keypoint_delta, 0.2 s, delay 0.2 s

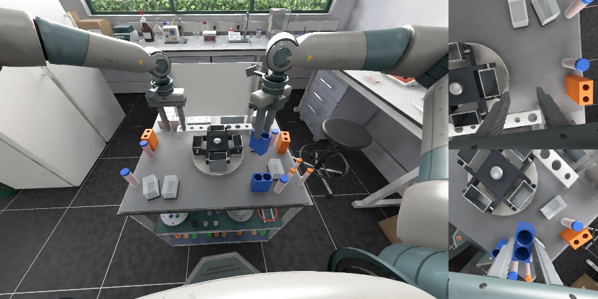R 139 374 415, 0 100 0, 82 0 58, 36. L -209 423 503, 0 100 1, -100 0 -3, 56. Base. Camera 600, 0 75 66, 100 0 0

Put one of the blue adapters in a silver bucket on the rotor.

R451473546502499520498499481 L390512526501501502501501499 B500500500
